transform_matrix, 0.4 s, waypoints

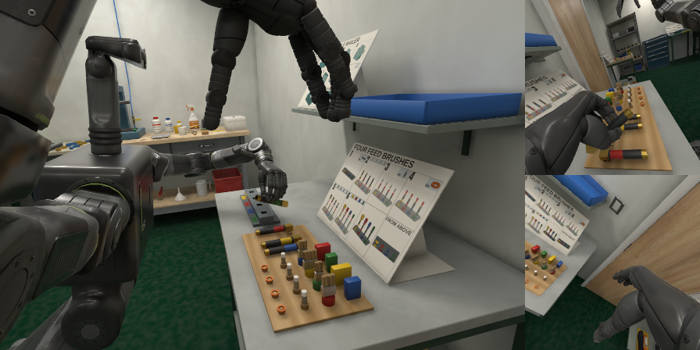R 325 -423 442, 0 0 -100, 100 -1 0, 96, tips 15 -12 123, 21 106 124, 4 106 125, -13 107 122, -28 104 102. L 437 151 131, -22 -47 -86, -33 86 -38, 14, tips 16 -33 124, 20 -63 125, 4 -61 125, -13 -58 122, -28 -60 110. Base. Camera 255 -701 462, 19 94 -28, 97 -22 -7
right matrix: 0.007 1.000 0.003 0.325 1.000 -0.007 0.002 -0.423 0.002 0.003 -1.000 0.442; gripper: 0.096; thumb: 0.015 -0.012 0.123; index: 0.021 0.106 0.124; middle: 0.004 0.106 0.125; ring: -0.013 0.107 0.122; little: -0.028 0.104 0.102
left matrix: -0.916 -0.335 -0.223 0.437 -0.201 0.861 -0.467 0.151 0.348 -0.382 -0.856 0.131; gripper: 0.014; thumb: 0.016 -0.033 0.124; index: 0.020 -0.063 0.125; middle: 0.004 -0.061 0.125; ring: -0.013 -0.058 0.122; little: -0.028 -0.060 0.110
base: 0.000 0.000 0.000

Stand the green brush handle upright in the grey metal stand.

right matrix: 0.008 1.000 0.003 0.325 1.000 -0.008 0.002 -0.423 0.002 0.003 -1.000 0.442
left matrix: -0.714 -0.653 -0.252 0.440 -0.296 0.608 -0.737 0.188 0.634 -0.451 -0.628 0.133; gripper: 0.000; thumb: 0.015 -0.054 0.116; index: 0.020 -0.051 0.121; middle: 0.004 -0.055 0.123; ring: -0.012 -0.055 0.120
